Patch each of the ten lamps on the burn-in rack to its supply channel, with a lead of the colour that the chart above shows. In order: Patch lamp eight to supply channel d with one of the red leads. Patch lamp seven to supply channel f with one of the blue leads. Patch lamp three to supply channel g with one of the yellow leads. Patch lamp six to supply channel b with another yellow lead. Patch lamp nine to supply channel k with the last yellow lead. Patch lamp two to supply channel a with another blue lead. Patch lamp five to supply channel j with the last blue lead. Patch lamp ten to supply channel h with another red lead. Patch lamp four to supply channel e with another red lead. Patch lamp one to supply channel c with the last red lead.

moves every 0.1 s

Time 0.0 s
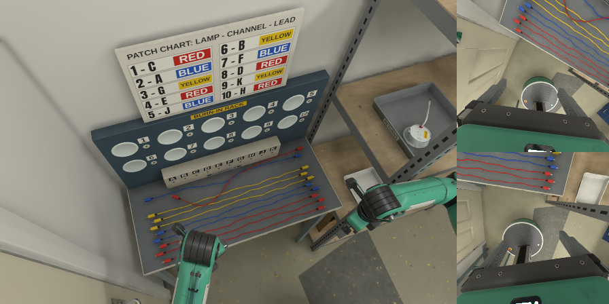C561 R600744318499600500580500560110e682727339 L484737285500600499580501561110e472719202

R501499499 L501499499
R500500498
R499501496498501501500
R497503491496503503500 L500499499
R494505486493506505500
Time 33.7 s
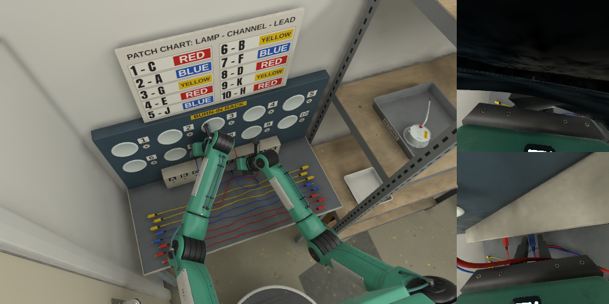C561 R504801394438576520578557526020e586775304 L466772394450583523585543529020e469746294

hold
hold
hold
hold
hold
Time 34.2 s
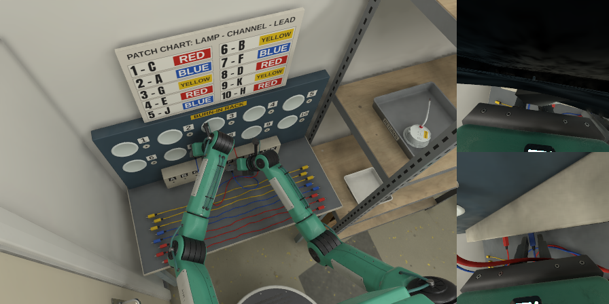C561 R504801394438576520578557526020e586775304 L466772393450583523585543529020e469746293

R503496498 L503496497502501500500
R506491495 L505492494504502501500
R512484485 L509490484505503501500
R516479474 L514490474505503501500e488516483
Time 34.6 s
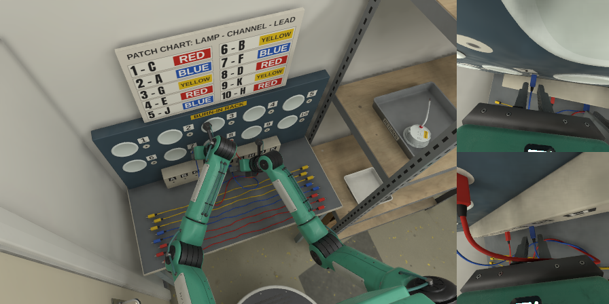C561 R508797390438576520578557526020e588777302 L469769389450581530586542529020e467750290

R516477464 L516493464505502502500e486520478
R515477457 L515498458505502502500e486523473
R516479456500501500500 L514503455505501502500e487525470
R518481460500503499500 L511504455506499502500
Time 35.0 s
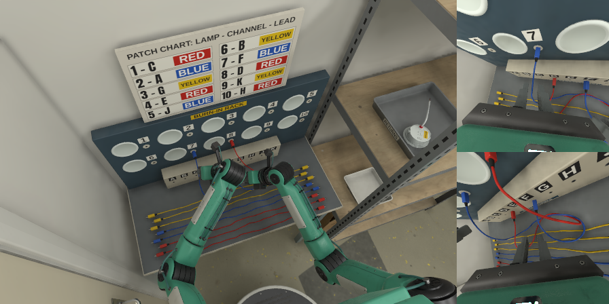C561 R514788374438576521578557526020e593784290 L475768374449578537586542530020e461759279

R522485471499507496500 L503504461506495501500
R526489484499511494500 L495505468507491500500
R527495496499515493500 L488507477507488500500
R527498504500517492500 L484507483506486499500
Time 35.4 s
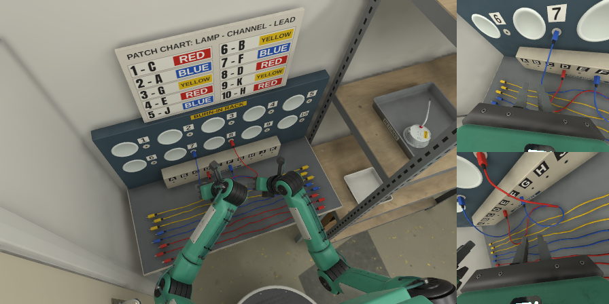C561 R526784367450581531586549510020e596788283 L473771359443573538580538546020e458767268

R527499508500517492500 L482507487506485498500
R527499509500517492500 L482507488506485498500
R527499509500517492500 L481507489506485499500
R526498509501517492500 L481507489506486499500
